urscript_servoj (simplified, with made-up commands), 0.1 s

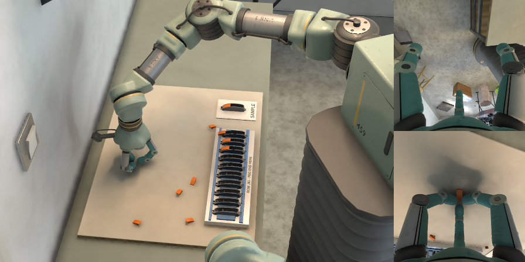R joints 84 49 -113 76 -108 73 -44, 539 -387 838, 0 0 -100, -64 -77 0, 12, tips 0 -14 133, 12 7 133, -12 7 133. L joints 107 47 -98 92 -117 115 -84, 522 292 1106, 0 0 -100, 0 -100 0, 142, tips 0 82 147, 71 -41 147, -71 -41 147. Torso joints 419. Base. Camera 722 750 2113, -21 -67 -71, -95 31 -1
right: servoj([1.4648, 0.8493, -1.9709, 1.3204, -1.8788, 1.2745, -0.7605])
right: rq_move(234)
right: set_thumb([0.000, -0.014, 0.133])
right: set_index([0.012, 0.007, 0.133])
right: set_middle([-0.012, 0.007, 0.133])
left: servoj([1.8644, 0.8281, -1.7063, 1.6117, -2.0411, 2.0143, -1.4627])
left: rq_move(0)
left: set_thumb([0.000, 0.082, 0.147])
left: set_index([0.071, -0.041, 0.147])
left: set_middle([-0.071, -0.041, 0.147])
set_torso([0.419])
set_base([0.000, 0.000, 0.0000])

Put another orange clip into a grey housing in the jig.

right: servoj([1.4930, 0.8657, -1.9756, 1.3553, -1.8865, 1.2973, -0.7495])
right: rq_move(239)
right: set_thumb([0.000, -0.013, 0.133])
right: set_index([0.011, 0.006, 0.132])
right: set_middle([-0.010, 0.006, 0.131])
